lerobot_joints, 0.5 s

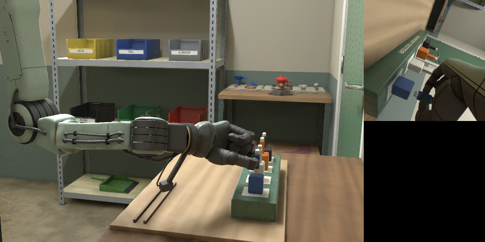R joints 23 2 96 74 -62 -153, 665 -40 929, 96 -3 -26, 4 100 5, 4, tips 22 39 128, 25 70 131, 8 54 76, -14 51 67. Torso joints 684. Base. Camera 641 -974 1201, -16 97 -20, 99 16 1
{"j1.pos": 23.4, "j2.pos": 2.2, "j3.pos": 95.6, "j4.pos": 73.9, "j5.pos": -61.9, "j6.pos": -153.5, "grip.pos": 3, "thumb_x.pos": 22.0, "thumb_y.pos": 39.1, "thumb_z.pos": 127.9, "index_x.pos": 24.9, "index_y.pos": 70.0, "index_z.pos": 130.8, "middle_x.pos": 8.1, "middle_y.pos": 54.2, "middle_z.pos": 75.5, "ring_x.pos": -13.6, "ring_y.pos": 51.3, "ring_z.pos": 66.9, "t1.pos": 683.6, "forward.pos": 0.0, "left.pos": 0.0, "turn_left.pos": 0.0}

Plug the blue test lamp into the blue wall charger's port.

{"j1.pos": 23.4, "j2.pos": 2.0, "j3.pos": 93.5, "j4.pos": 77.9, "j5.pos": -60.8, "j6.pos": -156.7, "grip.pos": 0, "thumb_x.pos": 24.0, "thumb_y.pos": 48.1, "thumb_z.pos": 124.9, "index_x.pos": 26.4, "index_y.pos": 60.4, "index_z.pos": 125.9, "middle_x.pos": 8.2, "middle_y.pos": 53.3, "middle_z.pos": 76.2, "ring_x.pos": -13.5, "ring_y.pos": 50.5, "ring_z.pos": 67.4, "t1.pos": 683.6, "forward.pos": -0.1, "left.pos": 0.0, "turn_left.pos": 0.0}
